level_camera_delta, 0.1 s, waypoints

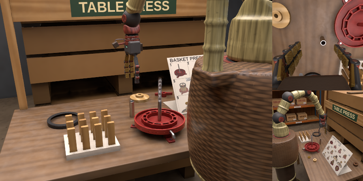R -21 330 1163, 1 100 1, 35 1 -94, 93. Base. Camera 526, -1 32 95, 100 2 0

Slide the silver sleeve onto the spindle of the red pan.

R493521484500494501469 B500500500
